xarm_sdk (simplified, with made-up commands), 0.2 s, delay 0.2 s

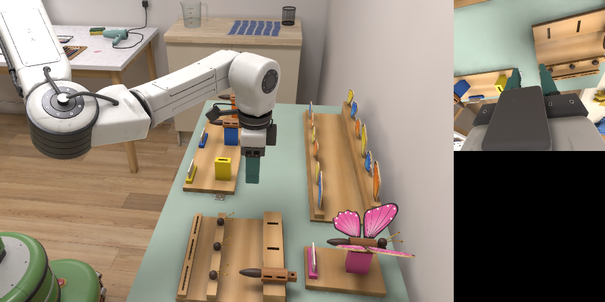R 797 -99 133, 0 0 -100, -9 -100 0, 41. Base. Camera 759 -765 638, -2 83 -56, 100 2 -2
arm.set_servo_cartesian([796.6, -98.9, 133.1, -179.8, 0.0, -5.1])
arm.set_gripper_position(371)
base.move(0.0, 0.0, 0.0)

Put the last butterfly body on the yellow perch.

arm.set_servo_cartesian([814.5, -200.8, 122.3, -180.3, 0.0, -4.6])
